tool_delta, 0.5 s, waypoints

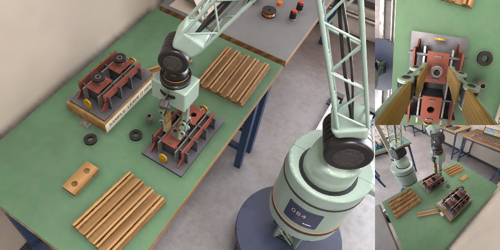R -9 1058 785, -1 100 0, -84 -1 55, 45. Base. Camera 2001, 3 80 60, 100 -3 0

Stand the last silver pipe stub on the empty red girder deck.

R480564466500500500500 B500500500
